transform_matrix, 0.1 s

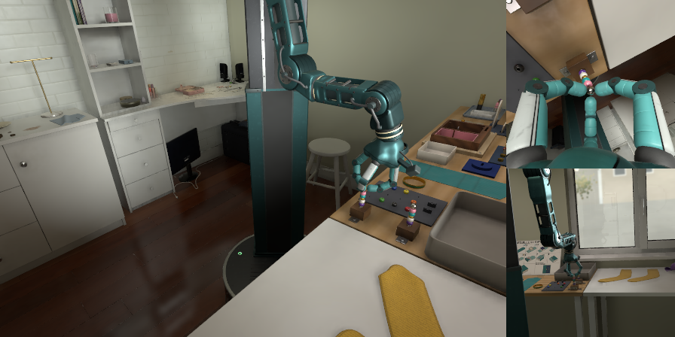R 332 219 83, -2 -35 -94, -8 -93 35, 16, tips 0 -16 136, 14 8 136, -14 8 136. Base. Camera 1019 -12 501, -89 -7 -45, -6 100 -5
matrix: 0.997 -0.079 -0.024 0.332 -0.083 -0.935 -0.346 0.219 0.005 0.347 -0.938 0.083; gripper: 0.016; thumb: 0.000 -0.016 0.136; index: 0.014 0.008 0.136; middle: -0.014 0.008 0.136
base: 0.000 0.000 0.000

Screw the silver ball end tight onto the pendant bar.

matrix: 0.922 0.361 0.138 0.333 0.387 -0.865 -0.318 0.219 0.004 0.347 -0.938 0.083
